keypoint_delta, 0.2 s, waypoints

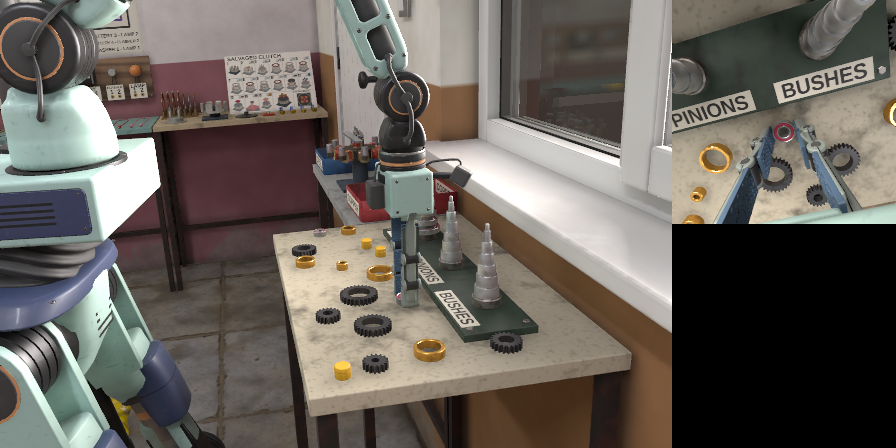R 80 382 876, 0 100 0, 16 0 -99, 31. Base. Camera 1206, -2 30 95, 100 6 0

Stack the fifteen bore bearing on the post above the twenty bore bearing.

R501483505503500489499500512 B500500500
